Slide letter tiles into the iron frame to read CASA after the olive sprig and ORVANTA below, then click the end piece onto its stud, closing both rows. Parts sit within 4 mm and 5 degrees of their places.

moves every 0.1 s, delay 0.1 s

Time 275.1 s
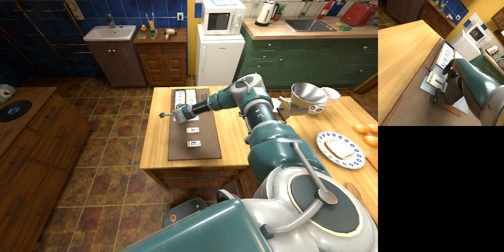C556 R484665384500599516495484599027t516518607i516575607m507544574r490540564l478539557e548569331 E478556

R499499526m500500501e489503501
R499498520e491502500
R499498513l501500501e493501500
R500495504e499499500
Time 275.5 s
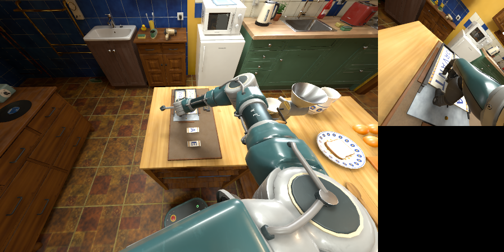C556 R483664394500599516495484599027t516517607i516575607m507544574r490540566l478539559e543569331 E478556

R501491496500500501500t500501499e507495500
R505487486499500504500e517490500
R510486476498499506500
R516490466496498509500
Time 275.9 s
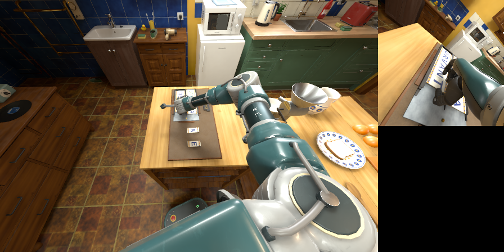C556 R484661394497599515495485599026t516518606i516575607m507544574r490540566l479539559e547567331 E478556

R521497458494498512500
R523500455494498514500e549501484
R523501455494498515500e549500480
R522501455493498515500e546502477
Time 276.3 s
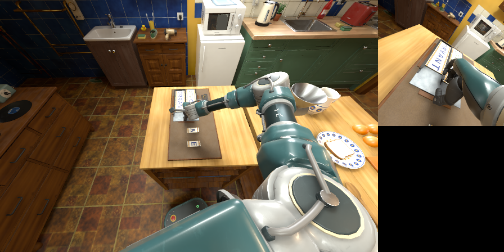C556 R492659378481598508495490599026t516518606i516575607m507544575r490540566l479539559e566565326 E478556

R522501457493498514500
R519502462494498512500
R516504468495499510500
R509505479497499507500
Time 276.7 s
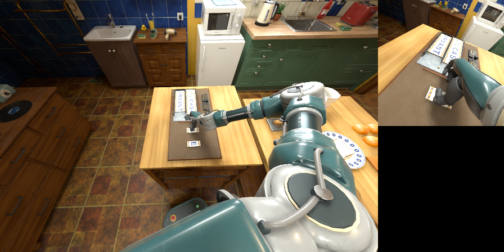C556 R501659360461592499493499600026t516518606i516575607m507544575r490540566l479539559e585566316 E478556

R504506489
R501505496499500501500
hold
hold
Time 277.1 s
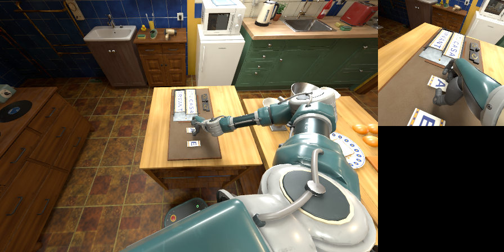C556 R503661354455589495493501600026t516518606i516575607m507544575r490540566l479539559e589568312 E478556

hold
R500502498
R500506499
R500510499
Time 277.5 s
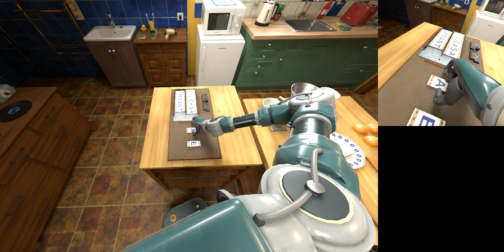C556 R503662354455589495493502600026t516518606i516575607m507544575r490540566l479539559e589568312 E478556

R500512499501500500500
R500511498
R499507498e497502502
R499503499
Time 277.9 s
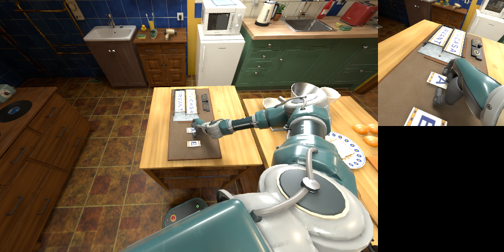C556 R504667354455589496493501600026t516518606i516575607m507544575r490540566l479539559e588572312 E478556

Rr500500501
hold
Rt500499500
Rt500502500i500497500
Rt500504500i500495500
hold
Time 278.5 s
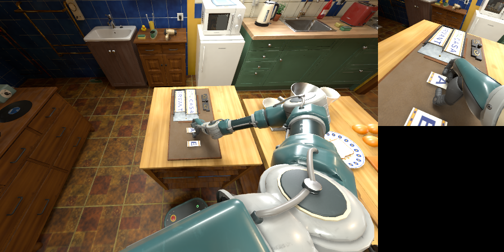C556 R504667354456589496493501600026t516518606i516575607m507544575r490540566l479539559e587571313 E478556

Rt500504500i500495500
Ri500495500
Ri500500501
Rt500503500i500501500
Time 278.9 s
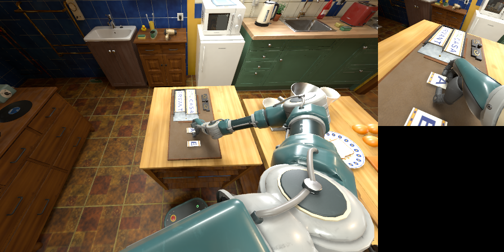C556 R504667354456590496493501600020t517522606i517569608m507544575r490540566l479539559e587571313 E478556

Rt500502500i501498499m500500499
Rt500504499i501494498m500500497r500501498l500500498
Rt500506498i501492497r500500497
R500501499m500500497r500500497l501500497
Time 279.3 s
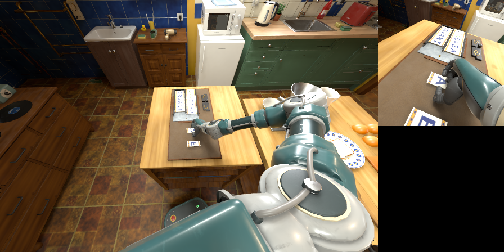C556 R503667354456589496493501600018t517523606i517569607m507544573r490541565l479539558e587571313 E478556

R500498499t500507498i501492497m500500497r500500497
R500493498i501492498m500500497r500500497l501501498
R499485499500500501500t499505498i501493498m500500497r500500497l500500498
R496479502500500502500t500503499i501495499m500500497r500500497l500500498
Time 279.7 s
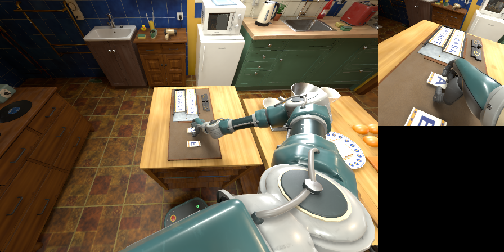C556 R504666354455589496493501600018t517523607i517569608m507544569r490540562l479540556e588570312 E478556

R486482512500501506500i501496499m500500497l500500498
R475488524499501510500t500502499r500501498l500501498
R468495532499501508500m500501499e476506517
R466499535500501502500i500495498r500502499e466502523
